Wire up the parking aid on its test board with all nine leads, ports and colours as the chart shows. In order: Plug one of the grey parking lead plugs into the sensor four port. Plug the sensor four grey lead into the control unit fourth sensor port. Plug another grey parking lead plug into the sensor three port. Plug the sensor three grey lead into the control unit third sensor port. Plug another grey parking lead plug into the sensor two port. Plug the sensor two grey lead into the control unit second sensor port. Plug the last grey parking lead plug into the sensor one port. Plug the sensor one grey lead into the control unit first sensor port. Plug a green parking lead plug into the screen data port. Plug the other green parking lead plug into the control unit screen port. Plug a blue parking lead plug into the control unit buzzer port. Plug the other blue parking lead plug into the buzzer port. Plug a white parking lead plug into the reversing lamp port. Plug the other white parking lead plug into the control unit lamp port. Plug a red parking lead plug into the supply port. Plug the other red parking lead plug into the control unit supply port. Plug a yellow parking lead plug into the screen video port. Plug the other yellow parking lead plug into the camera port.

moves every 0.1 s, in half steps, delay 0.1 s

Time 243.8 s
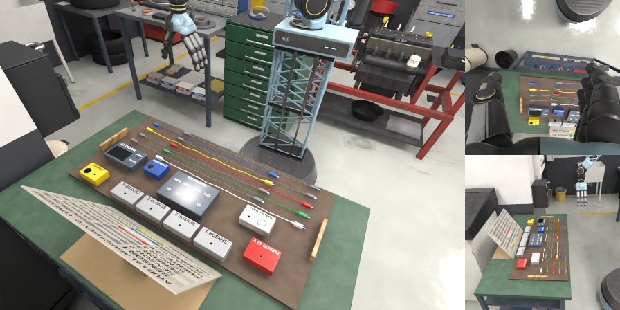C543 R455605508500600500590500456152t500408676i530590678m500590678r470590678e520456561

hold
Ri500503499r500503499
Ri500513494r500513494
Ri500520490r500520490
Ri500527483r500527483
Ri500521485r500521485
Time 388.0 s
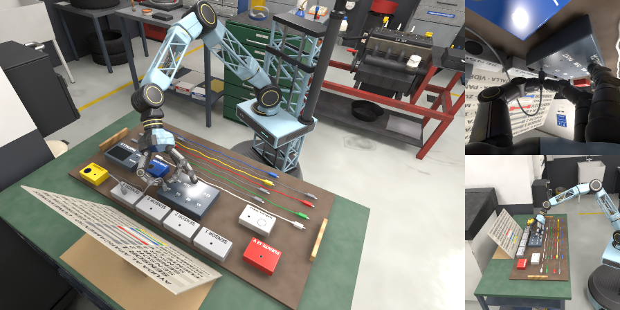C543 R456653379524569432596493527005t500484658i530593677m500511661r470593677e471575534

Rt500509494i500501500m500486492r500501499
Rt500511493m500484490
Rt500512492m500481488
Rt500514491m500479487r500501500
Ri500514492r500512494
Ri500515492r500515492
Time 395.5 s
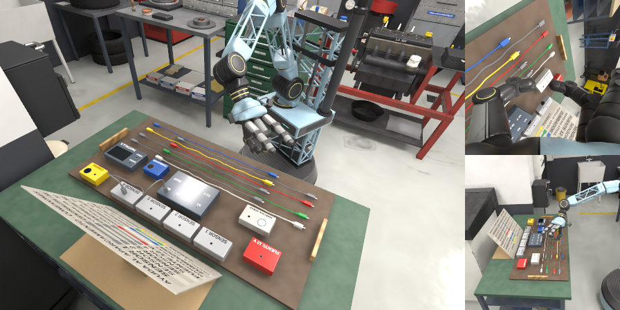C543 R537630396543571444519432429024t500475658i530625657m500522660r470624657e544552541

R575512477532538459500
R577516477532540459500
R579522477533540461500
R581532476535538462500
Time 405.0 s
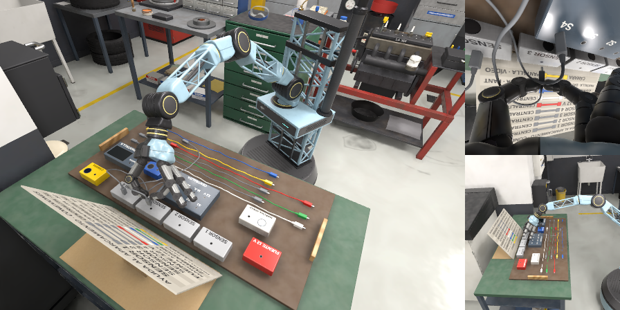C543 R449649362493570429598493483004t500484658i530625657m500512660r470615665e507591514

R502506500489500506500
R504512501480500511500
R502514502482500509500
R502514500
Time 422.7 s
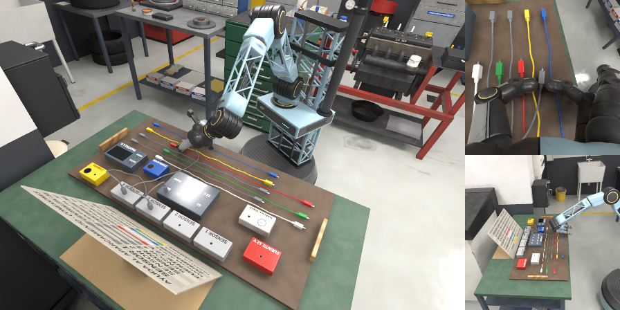C543 R464665446444570545562500578019t500477658i530613666m500519660r470614666e540567513

Ri500509493r500510491
Ri500506495r500510491
Rr500509492
Ri500501499r500508493
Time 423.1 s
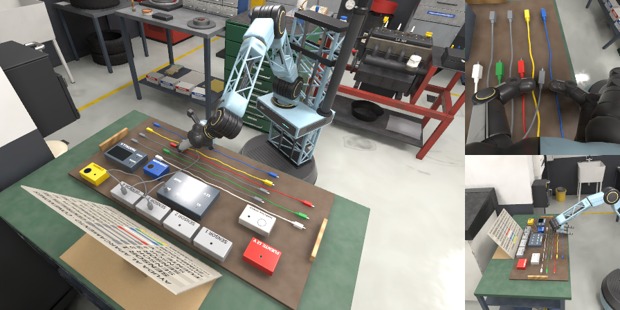C543 R464665446444570545562500578024t500475658i530624658m500522660r470619662e540567513

R500496500r500505496
R500490500r500503497
R500488500
hold
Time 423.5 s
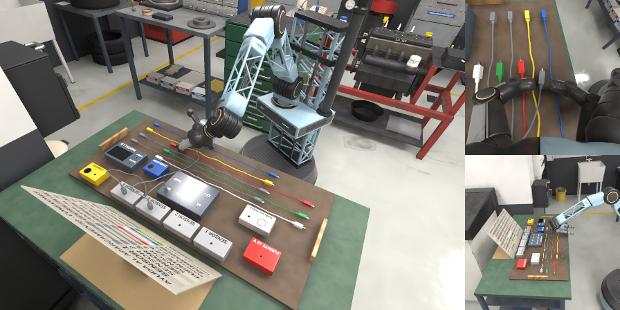C543 R464664446444570545562500578024t500475658i530624657m500522660r470625657e540567513

R500498500
hold
hold
R496508499500506500500
R492516501500510500500
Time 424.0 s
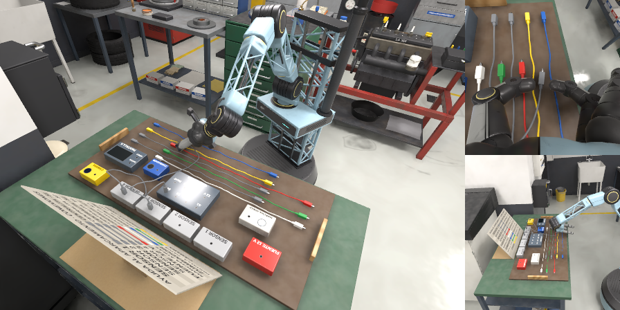C543 R464664446444570545564500577024t500475658i530625657m500522660r470625656e540568513

R492516501500510500500
R496506501
hold
hold
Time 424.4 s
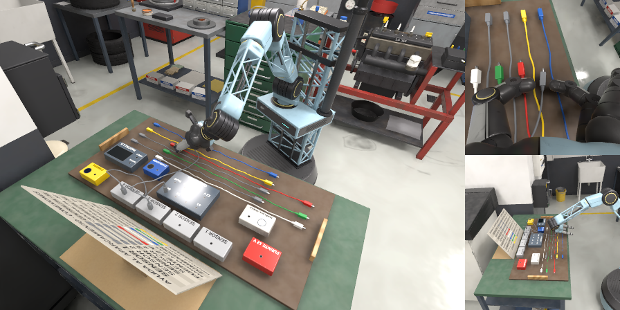C543 R463666446447570548567500574024t500475658i530625657m500522660r470625656e538570511

hold
Rt500504500m500497500
Rt500505500m500495500
Rt500505500m500495500
R498500500t500504500m500495500
Rt500503500m500495500
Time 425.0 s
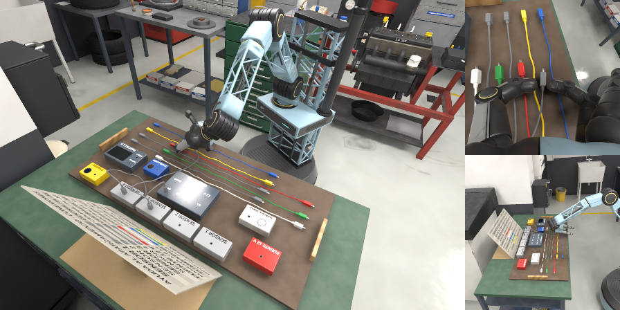C543 R463666446446570548567500574015t500480658i530625657m500517660r470625656e538570511

Rt500503500m500495500
Rt500504500m500495500
Rt500501500m500499500
Rt500504497i500497502m500492495r500496503
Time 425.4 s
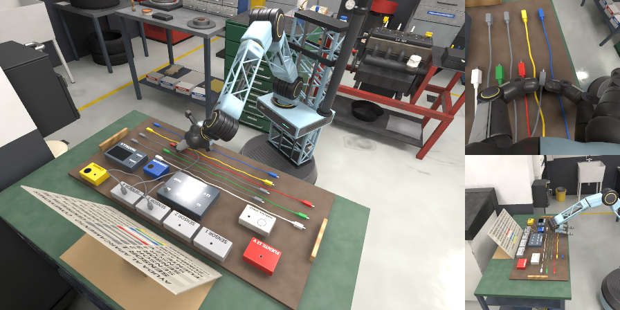C543 R463666446446570548567500574008t500482659i530625657m500513661r470625656e538570511

Rt500510493i500493506m500483489r500493506
Rt500514490i500492506m500477484r500493506
Ri500492506r500492506
Rt500514492i500492506m500476485r500492506
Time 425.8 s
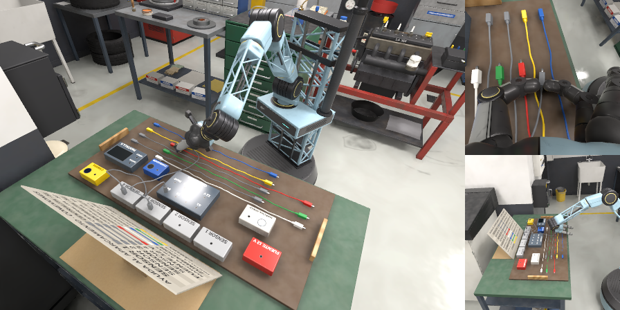C543 R463666446446570548567500574005t500484657i530619662m500512659r470619661e538570511

Ri500492505r500492506
Ri500492505m500476484r500492505
Ri500492505r500492505
Ri500492505r500492505
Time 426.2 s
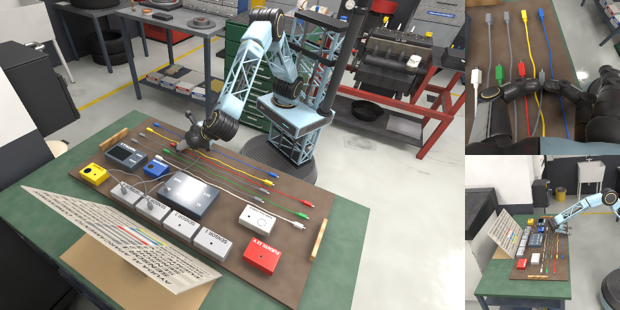C543 R463666446446570548567500574005t500484658i530608669m500512660r470608669e538570511

Ri500492504r500492505
Ri500491504r500492504
hold
R500496500
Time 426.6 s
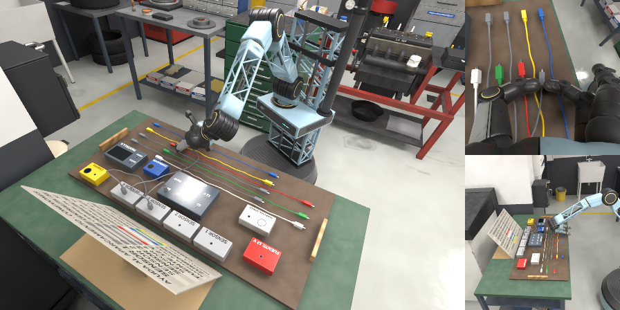C543 R463666446447570548567500574005t500484658i530597675m500512660r470603673e538570511

R500490500i500498501r500493503
R500482498
R500474498
R502470498
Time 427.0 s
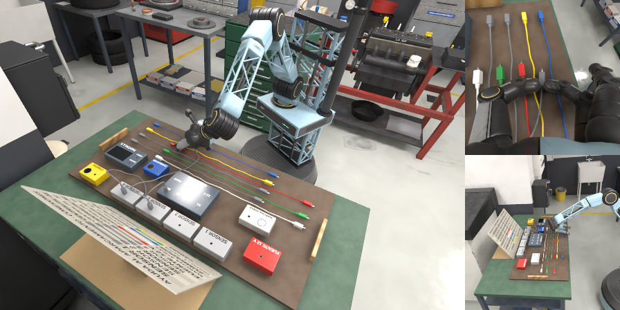C543 R463664446446570548567500575005t500484658i530595676m500512660r470598675e539569512

R502470498
R502474498
R500478498
R500486500
